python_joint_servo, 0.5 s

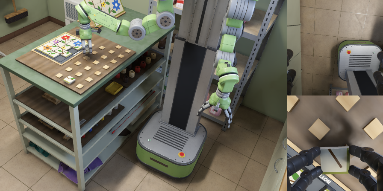R joints 65 -12 58 66 117 151 12, 248 -564 64, -1 2 -100, 76 65 0, 41, tips 18 -29 146, 18 28 146, -18 29 146, -18 -29 146. L joints 14 -31 52 95 69 -158 144, 370 271 50, 0 0 -100, 0 -100 0, 126, tips 18 74 147, 18 -74 147, -18 -74 147, -18 74 147. Torso joints 751. Base. Camera 1449 356 1034, -69 -30 -66, -46 88 8
right.servo_j([1.138, -0.210, 1.016, 1.161, 2.048, 2.630, 0.201])
right.gripper.move(0.041)
right.move_thumb(0.018, -0.029, 0.146)
right.move_index(0.018, 0.028, 0.146)
right.move_middle(-0.018, 0.029, 0.146)
right.move_ring(-0.018, -0.029, 0.146)
left.servo_j([0.252, -0.534, 0.905, 1.660, 1.196, -2.752, 2.514])
left.gripper.move(0.126)
left.move_thumb(0.018, 0.074, 0.147)
left.move_index(0.018, -0.074, 0.147)
left.move_middle(-0.018, -0.074, 0.147)
left.move_ring(-0.018, 0.074, 0.147)
torso.move(0.751)
base.move(0.000, 0.000, 0.000)

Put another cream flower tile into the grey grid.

right.servo_j([1.031, 0.338, 0.699, 0.786, 2.302, 2.303, -0.130])
right.gripper.move(0.026)
right.move_thumb(0.018, -0.014, 0.142)
right.move_index(0.018, 0.006, 0.139)
right.move_middle(-0.018, 0.007, 0.139)
right.move_ring(-0.018, -0.006, 0.139)
left.servo_j([0.252, -0.535, 0.904, 1.661, 1.196, -2.753, 2.514])
